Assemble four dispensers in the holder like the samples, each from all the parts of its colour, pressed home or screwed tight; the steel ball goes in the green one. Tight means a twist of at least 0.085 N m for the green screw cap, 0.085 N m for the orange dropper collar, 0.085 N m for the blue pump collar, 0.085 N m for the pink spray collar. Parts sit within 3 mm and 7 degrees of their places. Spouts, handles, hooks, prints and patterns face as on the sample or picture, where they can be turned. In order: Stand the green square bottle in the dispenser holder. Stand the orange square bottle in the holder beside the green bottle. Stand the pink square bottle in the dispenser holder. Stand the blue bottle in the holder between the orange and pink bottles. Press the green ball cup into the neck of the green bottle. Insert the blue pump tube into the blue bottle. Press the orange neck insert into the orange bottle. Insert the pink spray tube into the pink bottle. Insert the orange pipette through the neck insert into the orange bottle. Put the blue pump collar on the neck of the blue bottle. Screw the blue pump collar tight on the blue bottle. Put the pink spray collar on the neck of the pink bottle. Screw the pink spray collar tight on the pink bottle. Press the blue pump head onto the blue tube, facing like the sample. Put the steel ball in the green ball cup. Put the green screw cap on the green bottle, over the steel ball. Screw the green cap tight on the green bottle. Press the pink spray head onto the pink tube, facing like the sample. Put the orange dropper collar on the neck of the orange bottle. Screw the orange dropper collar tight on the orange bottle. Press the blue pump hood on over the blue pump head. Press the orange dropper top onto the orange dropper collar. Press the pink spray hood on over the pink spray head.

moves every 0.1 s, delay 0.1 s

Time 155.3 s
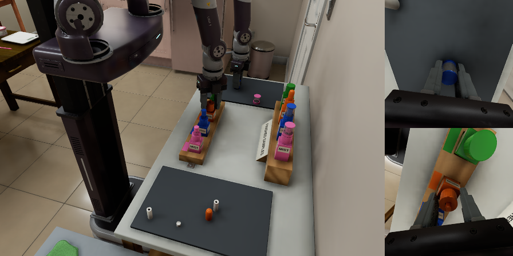C539 R520645463500600500595500530042e494524451 L554659527500600500547500588027e536534525

R498475499 L498491497
R498469497500498500500 L496482494
R498471484500491500500 L491470485
R497477469500483501500 L487461473
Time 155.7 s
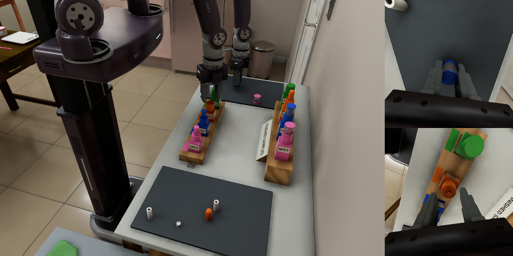C539 R520634462500600501594500533042e491515450 L553654525500600500547500588027e535530524

R496486454500474501500 L482464460
R496495444500468500500e494496465 L477471451e494484481
R496499441499466500500 L475476447e487474459
R496501442499467500500 L474478446e482478457
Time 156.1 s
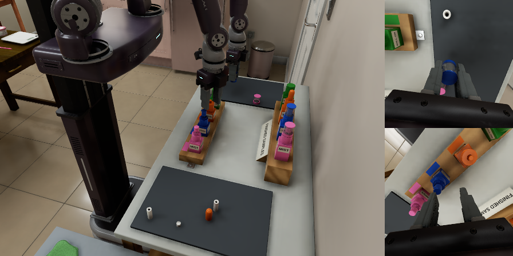C539 R519629441500600501573500568042e488509437 L545640507500600500547500588027e530515512

R496505441499466500500 L474479446e478481456
R495510442499466500500 L473482446e477484460
R496513443499467500500 L473485445e475488459
R496515444499467500500 L473488444e474492460
